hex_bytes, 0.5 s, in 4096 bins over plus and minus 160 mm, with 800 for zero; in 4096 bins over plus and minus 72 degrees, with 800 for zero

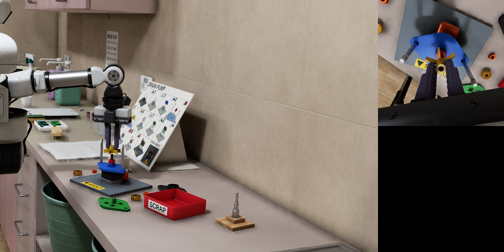R -223 386 1734, 1 100 0, 99 -1 -15, 16. Base. Camera 1434, 1 18 98, 100 -6 0

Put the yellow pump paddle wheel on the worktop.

9B88B17BF802802733FFF800800800
